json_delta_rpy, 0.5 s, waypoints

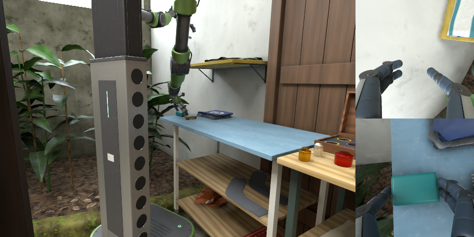R 581 176 832, 44 -18 -88, -38 -92 0, 90, tips 0 -54 145, 12 53 146, -12 53 146. L 897 305 1461, 79 -29 -53, -50 19 -85, 50, tips 0 34 145, 12 -33 147, -12 -33 146. Base. Camera -712 -794 1073, 78 60 -18, 61 -79 0

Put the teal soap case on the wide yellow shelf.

{"right": {"position": {"x": -14.0, "y": -16.3, "z": 53.3}, "rotation": {"roll": 0.3, "pitch": 0.4, "yaw": 5.4}, "grip": 0.60, "thumb": {"thumb_x": 0.0, "thumb_y": 9.7, "thumb_z": 0.3}, "index": {"index_x": 0.0, "index_y": -8.0, "index_z": 0.2}, "middle": {"middle_x": 0.0, "middle_y": -8.0, "middle_z": 0.2}}, "left": {"position": {"x": 0.1, "y": 0.1, "z": -0.1}, "thumb": {"thumb_x": 0.0, "thumb_y": -0.1, "thumb_z": 0.1}, "index": {"index_x": 0.0, "index_y": 0.1, "index_z": 0.1}, "middle": {"middle_x": 0.0, "middle_y": 0.1, "middle_z": 0.1}}}
